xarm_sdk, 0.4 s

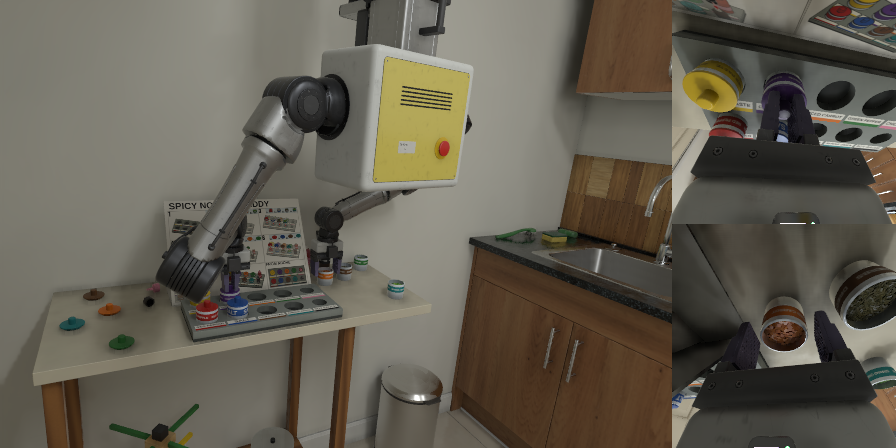R 359 -116 47, 0 0 -100, -18 -98 0, 68. L 328 234 71, 0 0 -100, -18 -98 0, 14. Base. Camera -695 699 537, 76 -61 -24, -61 -79 8
right.set_servo_cartesian([359.4, -116.0, 46.6, 179.9, 0.2, -10.3])
right.set_gripper_position(618)
left.set_servo_cartesian([327.7, 233.9, 71.2, 179.8, -0.3, -10.1])
left.set_gripper_position(129)
base.move(0.0, 0.0, 0.0)

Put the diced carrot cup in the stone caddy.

right.set_servo_cartesian([359.4, -116.5, 37.3, 179.9, 0.1, -10.3])
right.set_gripper_position(437)
left.set_servo_cartesian([327.7, 233.9, 67.1, 179.8, -0.3, -10.1])
left.set_gripper_position(75)
base.move(0.2, 0.0, 0.0)
